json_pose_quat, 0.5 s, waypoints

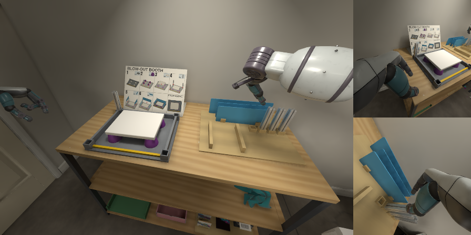R 773 -510 207, -15 -56 -81, 97 -25 -2, 22, tips 21 28 153, 22 87 155, 9 54 92. L 824 522 189, -28 -50 -82, -87 49 0, 25, tips 22 -26 154, 22 -90 155, 9 -54 93. Base. Head -9 36. Camera 232 -13 534, 80 -12 -59, -15 -99 0
{"right": {"position": [0.773, -0.510, 0.207], "rotation": [0.181, 0.750, 0.587, -0.245], "gripper": 0.022, "thumb": [0.021, 0.028, 0.153], "index": [0.022, 0.087, 0.155], "middle": [0.009, 0.054, 0.092]}, "left": {"position": [0.824, 0.522, 0.189], "rotation": [0.256, 0.484, -0.823, 0.150], "gripper": 0.025, "thumb": [0.022, -0.026, 0.154], "index": [0.022, -0.090, 0.155], "middle": [0.009, -0.054, 0.093]}, "base": [0.000, 0.000, 0.000], "head": [-0.150, 0.629]}

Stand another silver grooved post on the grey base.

{"right": {"position": [0.759, -0.551, 0.186], "rotation": [0.175, 0.767, 0.563, -0.251], "thumb": [0.021, 0.029, 0.153], "middle": [0.009, 0.055, 0.092]}, "left": {"thumb": [0.021, -0.026, 0.154], "middle": [0.008, -0.054, 0.093]}, "head": [-0.153, 0.629]}
